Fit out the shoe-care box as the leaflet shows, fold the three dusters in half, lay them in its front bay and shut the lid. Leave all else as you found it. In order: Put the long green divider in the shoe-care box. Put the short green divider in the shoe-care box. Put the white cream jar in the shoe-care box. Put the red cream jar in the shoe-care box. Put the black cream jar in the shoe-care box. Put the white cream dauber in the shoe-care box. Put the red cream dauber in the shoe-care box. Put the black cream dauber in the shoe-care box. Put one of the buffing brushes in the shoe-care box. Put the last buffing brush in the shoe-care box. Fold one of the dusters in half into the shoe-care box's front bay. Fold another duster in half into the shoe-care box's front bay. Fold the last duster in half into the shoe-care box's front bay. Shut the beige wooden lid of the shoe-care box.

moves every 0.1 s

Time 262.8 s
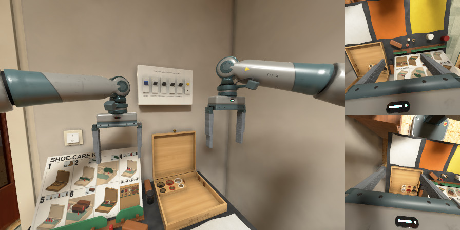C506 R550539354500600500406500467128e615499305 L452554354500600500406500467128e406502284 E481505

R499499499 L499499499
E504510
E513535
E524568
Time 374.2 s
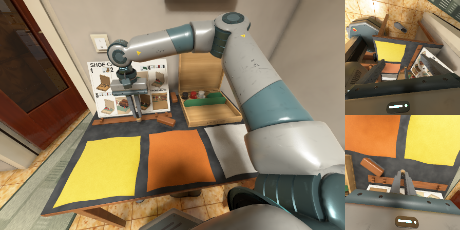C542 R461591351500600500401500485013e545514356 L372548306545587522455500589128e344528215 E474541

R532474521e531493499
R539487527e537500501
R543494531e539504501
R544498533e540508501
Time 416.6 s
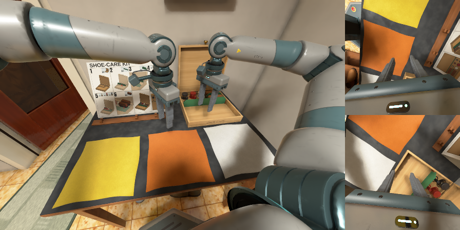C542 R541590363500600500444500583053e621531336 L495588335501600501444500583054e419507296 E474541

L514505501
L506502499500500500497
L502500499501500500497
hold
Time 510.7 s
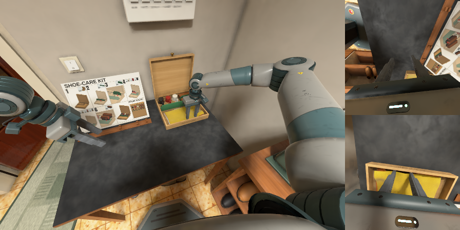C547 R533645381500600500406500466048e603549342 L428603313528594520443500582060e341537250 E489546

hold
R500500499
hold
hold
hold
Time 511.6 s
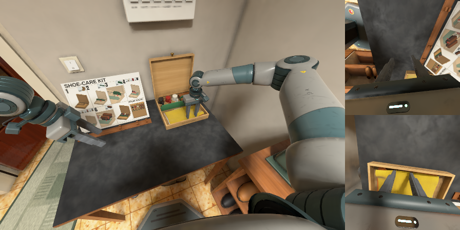C547 R533640381500600500406500466048e604547342 L428603313528594520443500582060e341537249 E489546

R496456502506500502500e508476494
R493454503511500504497e510474492
R490454505515500506500
R489455505518500507500
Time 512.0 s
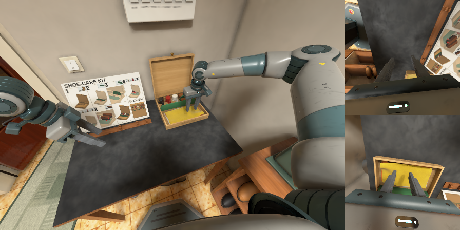C547 R530625382495599513406500466045e608539339 L428604313528594520443500582060e341537250 E489546

R489456505519500507500
R489459505518500506500
R491467504514500505500
R493477503510500504500
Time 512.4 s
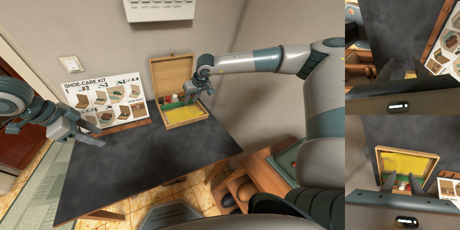C547 R527613384489594532406500466045e613534336 L428603314528594520443500582060e341537250 E489546

R496487501
hold
hold
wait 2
R499495503502500500500
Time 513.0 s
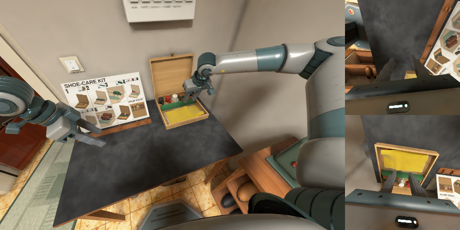C547 R526611385487593535406500466045e614533335 L428603314528594520443500582060e341537250 E489546

R497489508503500501500
R492479517506500502500
R489471525508500503500
R486464531510500503500e490488503
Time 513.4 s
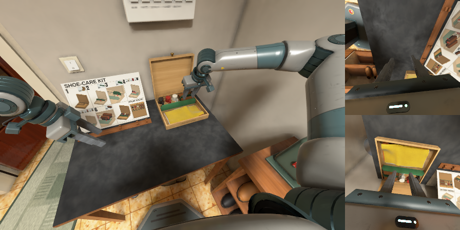C547 R524605390486591540406500466045e613531335 L428603314528594520443500582060e341537250 E489546

R485459534511500504500e488486503
R484457535511500504500e488486503
R484456536512500504500e489488503
R485457536512500504500e487490504
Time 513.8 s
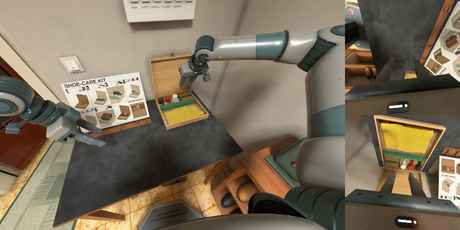C547 R518592401482584550406500466045e609527336 L428603314528594520443500582060e341537250 E489546

R485457536512500504500e487490504
R485456537512500505500
R484457537511500504500
R484460538511500504500
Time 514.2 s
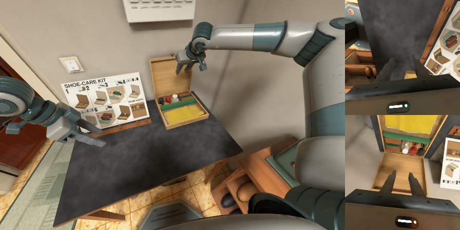C547 R513578414478576561406500466045e605523337 L428604314528594520443500582060e341537250 E489546

R484462540510500504500
R484463541510500503500
R484464542509500503500
R484472541508500503500
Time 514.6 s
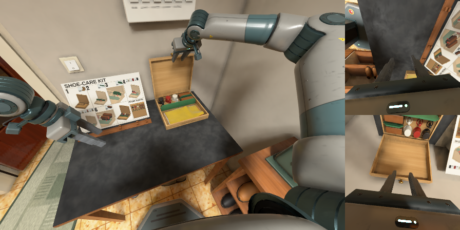C547 R507566428475569568406500466045e598522339 L428604313528594520443500582060e341537250 E489546

R485480540506500502500
R489490533
R492496524
R497499513
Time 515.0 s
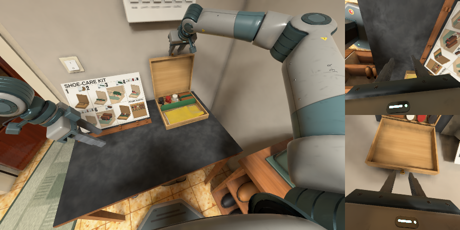C547 R503561440474565571406500466045e590522342 L428604313528594520443500582060e341537249 E489546

R499499505501500501500
hold
R501499499
hold
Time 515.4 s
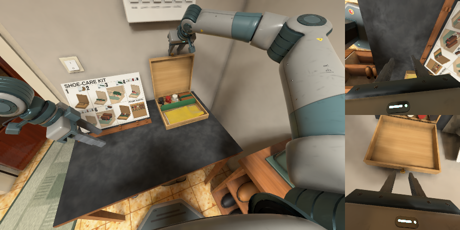C547 R502561441474564572406500466045e589523343 L428604313528594520443500582060e341537250 E489546

hold
R500500500
R500502502500500500495
R499505505
R498508508500500500496
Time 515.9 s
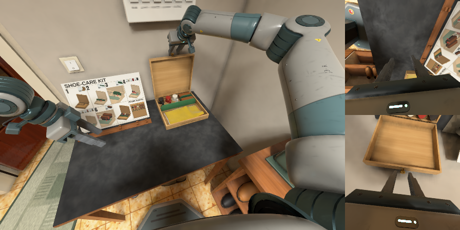C547 R502562442474564572406500466040e588523343 L428604313528594520443500582060e341537250 E489546

R496509510
R496509510
R497507508
R498505505
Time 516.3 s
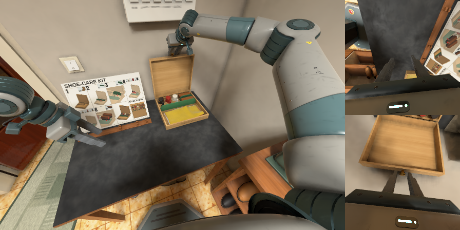C547 R500565446474565572406500466037e586525345 L428604313528594520443500582060e341537249 E489546

R500502502
hold
hold
R501499499500500500476
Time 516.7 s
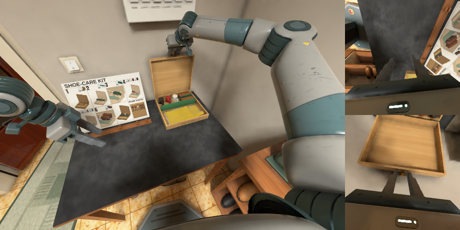C547 R500566447474564572406500466037e585526345 L428604313528594520443500582060e341537249 E489546

hold
hold
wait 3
R502499496
R503499492e503496498
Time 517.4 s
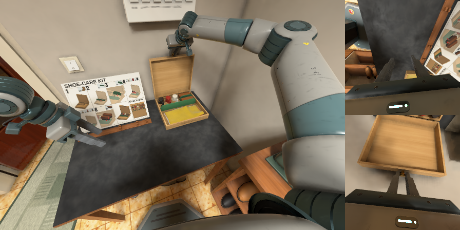C547 R500566446474564572406500466021e585526345 L428604313528594520443500582060e341537249 E489546

R506499484
R509499477
R511499471499500499500
R512500468498500499500
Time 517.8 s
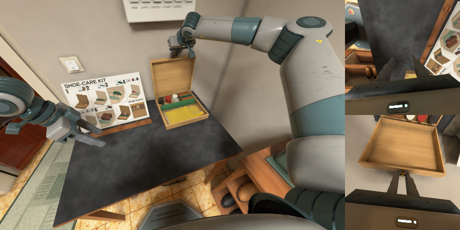C547 R503566439474564572406500466022e590524343 L428604313528594520443500582060e341537249 E489546

R512502468
R511503468
R511504468498500500500
R511505468
